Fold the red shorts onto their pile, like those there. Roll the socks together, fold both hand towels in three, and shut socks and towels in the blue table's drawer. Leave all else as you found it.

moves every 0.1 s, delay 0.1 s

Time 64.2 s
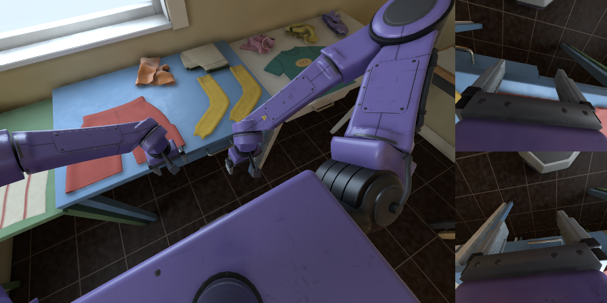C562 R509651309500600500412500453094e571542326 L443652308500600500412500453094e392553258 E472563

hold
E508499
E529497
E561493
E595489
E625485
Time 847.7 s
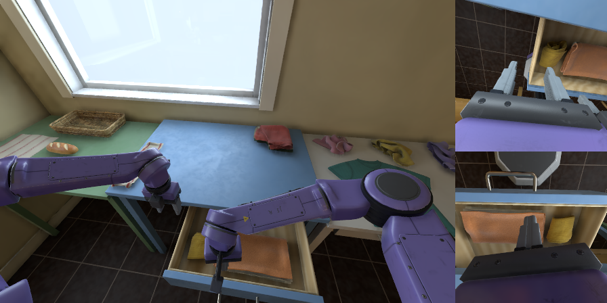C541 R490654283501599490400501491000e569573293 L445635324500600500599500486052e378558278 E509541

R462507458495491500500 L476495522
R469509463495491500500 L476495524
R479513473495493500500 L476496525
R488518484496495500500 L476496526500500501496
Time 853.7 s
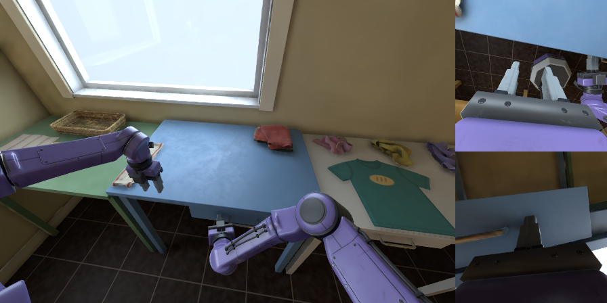C541 R487680341488546588401500487000e549592294 L427632342499600500599501486044e377558278 E509541

R505505517
R505505516
R504505515
R504505514
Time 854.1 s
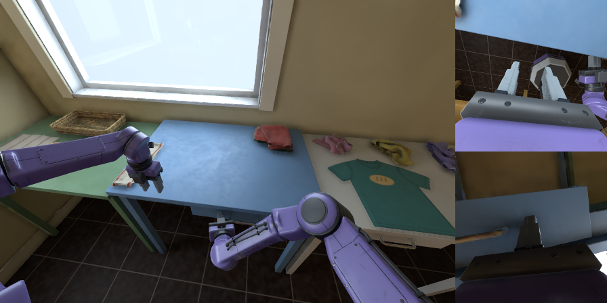C541 R487680344488546588401500487000e549592294 L427632342499600500599501486044e377558278 E509541

R504505513
hold
hold
hold
hold
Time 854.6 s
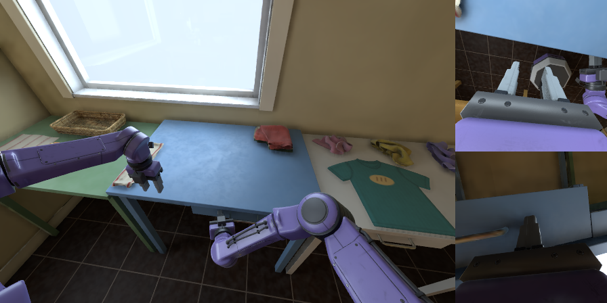C541 R487680345488546588401500487000e550592294 L427632342499600500599501486044e377558279 E509541

R504505510
R504505511
R504505512
hold
R504505513
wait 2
R503505506 L502502503499501500500
R502505498 L504501502499503500500
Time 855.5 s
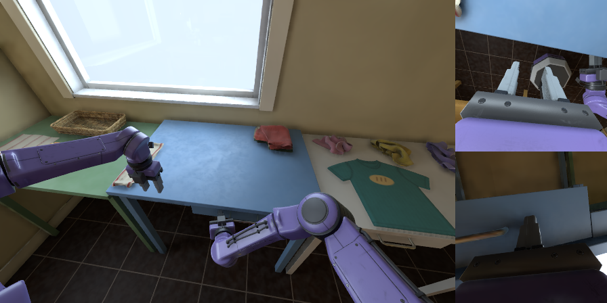C541 R487680345488546588401500487000e550592295 L428632342499600501599501486044e377558279 E509541

R500504486498501500500 L506501501500505500500
R498503471496502500500e498497500 L508500498500507500500
R494495455492503499500 L510498495500508500500
R493489447489504499510 L511496493500510499500
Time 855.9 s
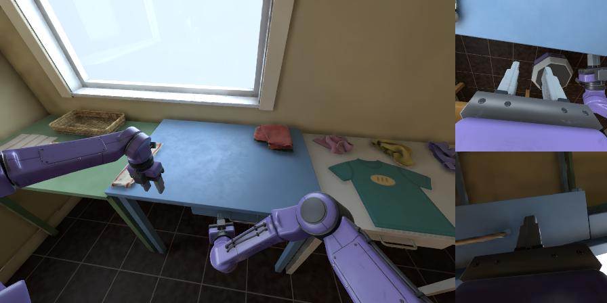C541 R487680337490549586401499489000e548591293 L430632340499600500598501479044e378558277 E509541

R495484453486506499506 L512497493500510499500
R499481464484508500500 L512498495500511500500
R507477474482511501503 L512498495500510500500
R514473480481512502508 L513498495500510500500
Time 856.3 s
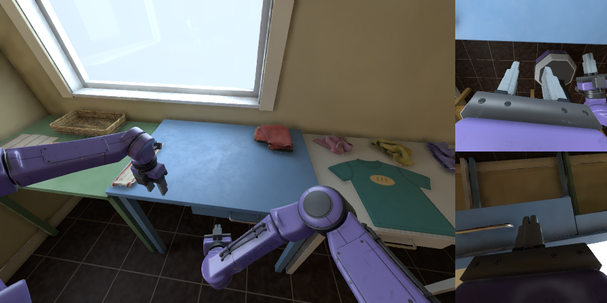C541 R486675324496563578400498496006e550585294 L433632339500600500595500468044e379557278 E509541

R522469483481513502500e536479503 L513497494500510500500
R528467484481513502500 L513498494500511500500
R535465485481513503500 L512498494500511500500
R539464486481513503506 L512498495500511500500
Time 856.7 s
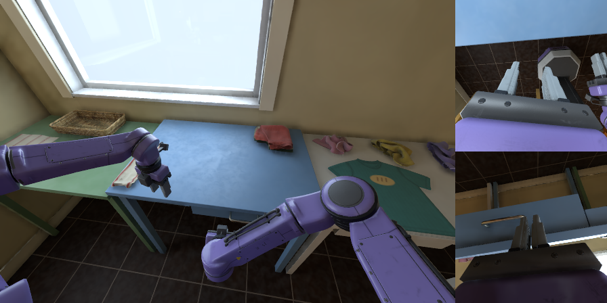C541 R494665319504577563401497511010e562578294 L437631337500600500591500458044e380556280 E509541

R542464486481513503500 L512497495500510500500
R544464486480514502504 L512497494500510500500
R544465486480514502500 L512497494500510500500
R543467486481514503504 L512498494500510500500
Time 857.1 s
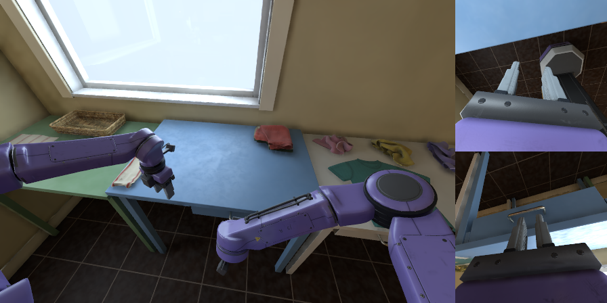C541 R507654314510589545403498526020e579571291 L441630335500600500585500448044e381554281 E509541

R541469486483515504500e548492479 L512498494500510500500
R540471487486517506505e547494476 L513498494500510500500
R541472488488519506500e545496474 L513497494500511500500
R542473488489520507505 L512497494500511499500
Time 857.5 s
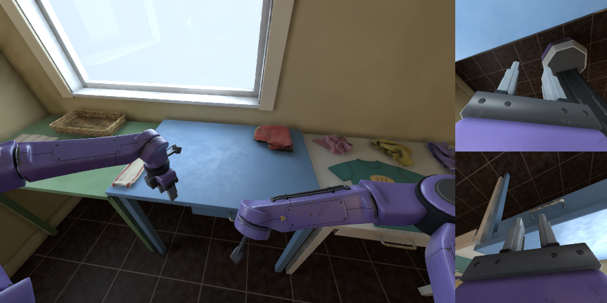C541 R520644310510596527409498542029e594568284 L445629333499600500579501438044e383553282 E509541

R542473488489520507500 L512497494500511499500
R543474488489520507504 L512498494500510500500
R544476488489520507500 L512498495500510500500
R545477489490520507504 L512498495500510500500
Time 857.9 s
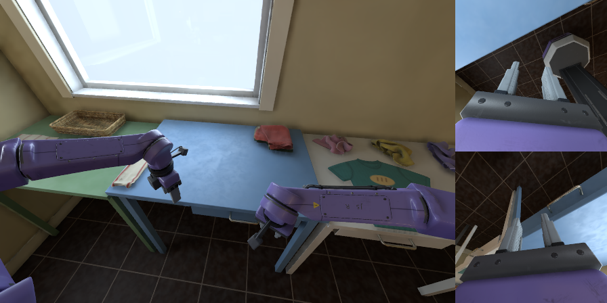C541 R532637307508598516419497559038e605567276 L448629332500600500572500431044e384552282 E509541

R544479489490519507500 L511498495500510500500
R540481490491518506500 L511498495500509500500
R533484492493515505500 L509498496500507500500
R526488494494511503500 L507499497500505500500
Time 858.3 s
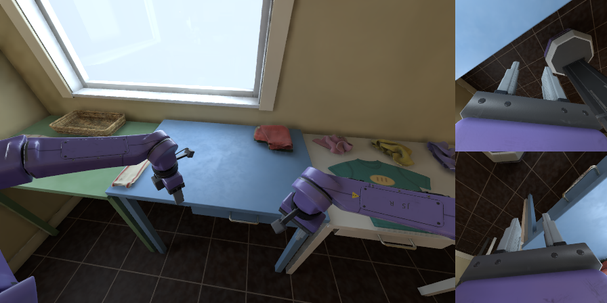C541 R546630304501600503435498576042e618567260 L452628330500600500563500423044e386551284 E509541

R516493497496507502500 L504499498500504500500
R508496499498503501503
R503499500
hold
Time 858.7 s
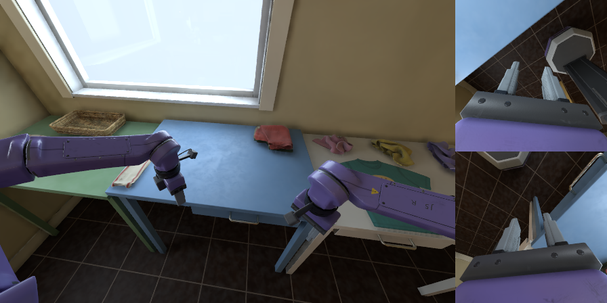C541 R550628303499600500439499579045e620568256 L453628330500600500561500421044e386550284 E509541

hold
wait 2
B501500502
B502500506
B504500513
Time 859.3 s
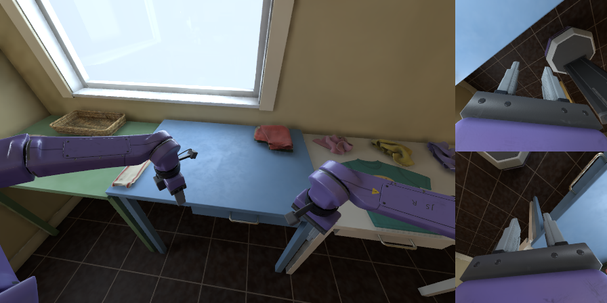C541 R550628303499600500439499579045e621568256 L453628330500600500561501421044e386550285 E509541

B505500521
L499501500 B507500529
B509500535
R499500500 L498500500 B512500541
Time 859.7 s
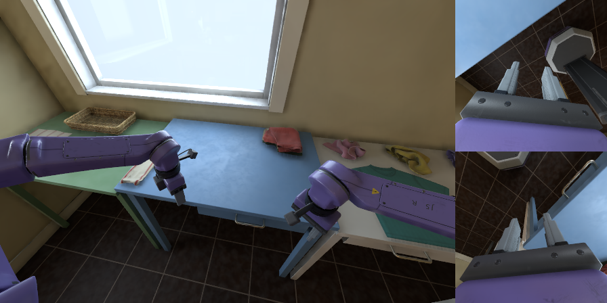C541 R550628303499600500439499579045e621568254 L453628330500600500561501421044e387550285 E509541

R499500501 B514501548
R499500501 B515501555
L499500500500499500500 B516501560
B517501564
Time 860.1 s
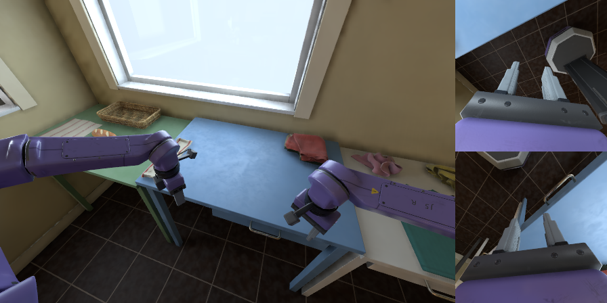C541 R550628303499600500439500579045e620568256 L453628330500600500561500421044e386550284 E509541

B519501569
B521501574
B522502579
R499500501 B522502583
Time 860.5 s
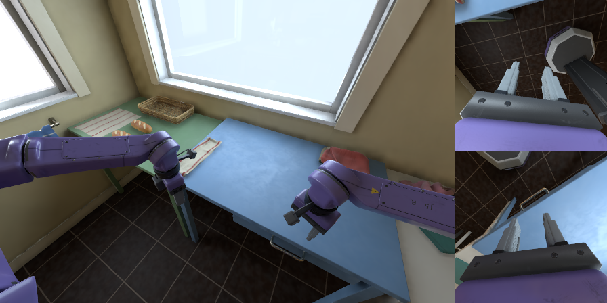C541 R550628303499600500439499579045e620568257 L453628330500600501561501421044e386551284 E509541

B523502585
L498500499 B524502585
B524502588
B524502589
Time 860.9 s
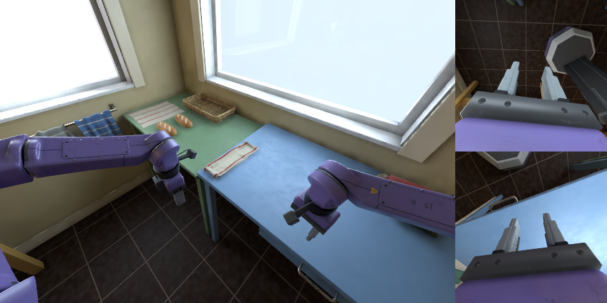C541 R550628303499600500439500579045e620568257 L453628330500600500561501421044e386551284 E509541

B525502590
B525502590
B525502590
B524502589
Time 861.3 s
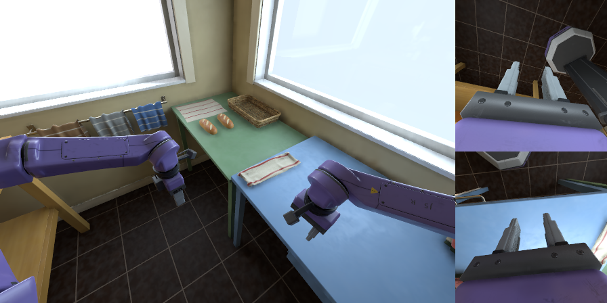C541 R550628303499600500439500579045e620568257 L453628329500600500561501421044e386551284 E509541

B524502587
B523502584
B522502581
B521502578
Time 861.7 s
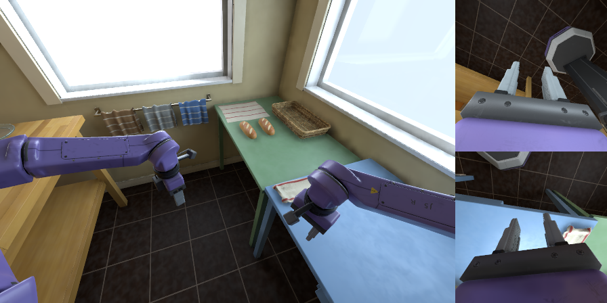C541 R550628303499600500439500579045e620568257 L453628329500600500561501421044e386551284 E509541

B520502574
B519502569
L501500500 B518502564
B517502558
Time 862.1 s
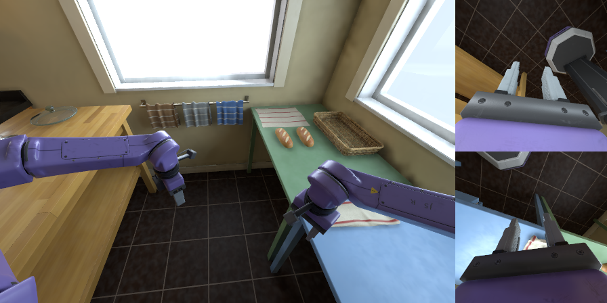C541 R550628303499600500439500579045e621568253 L453628329500600500561500421044e387551285 E509541

B515501552
B513501546
R501500499 B511501541
B509501535
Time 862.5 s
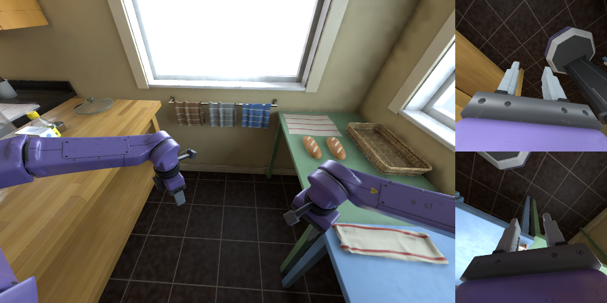C541 R550628303499600500439500579045e620568257 L453628330500600500561500421044e386551284 E509541

B507501528
B505501521
R501500499 L501499500 B503501514
L502499500 B502501506
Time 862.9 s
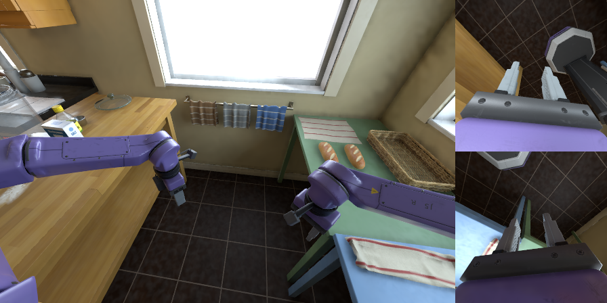C541 R550628303500600500439500579045e620568256 L453628330500600500561500421044e386551284 E509541

B504501502
B509501500
B516501499
B524501497
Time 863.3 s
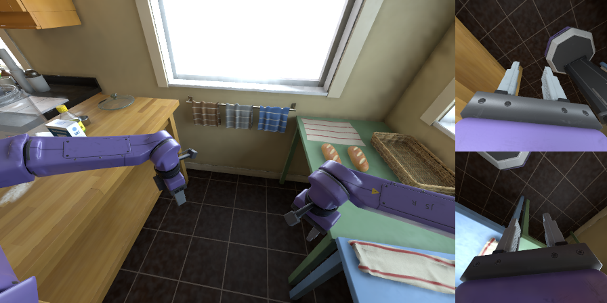C541 R550628303499600501439499579045e620568257 L453628330500600501561501421044e386550285 E509541

B531501495
B538500493
B545500492
B551500492
